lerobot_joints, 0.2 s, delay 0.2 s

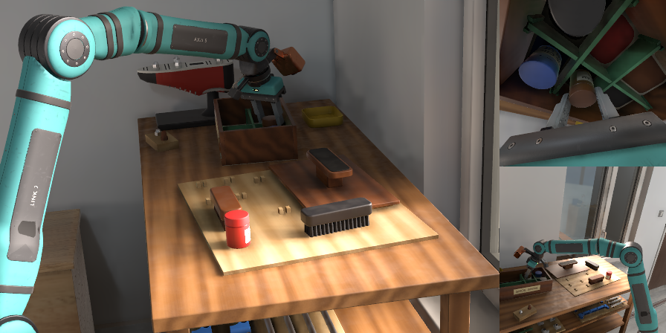R joints -10 19 85 3 55 -10, 907 157 876, 33 11 -94, -31 95 0, 46. Base. Camera -364 -1482 1472, 56 76 -33, 79 -61 -7
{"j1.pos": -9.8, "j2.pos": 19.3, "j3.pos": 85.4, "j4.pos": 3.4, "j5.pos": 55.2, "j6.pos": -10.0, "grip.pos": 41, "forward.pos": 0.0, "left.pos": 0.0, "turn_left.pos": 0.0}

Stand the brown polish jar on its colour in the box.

{"j1.pos": -9.8, "j2.pos": 19.5, "j3.pos": 86.0, "j4.pos": 3.4, "j5.pos": 54.5, "j6.pos": -10.0, "grip.pos": 32, "forward.pos": 0.0, "left.pos": -0.1, "turn_left.pos": 0.0}
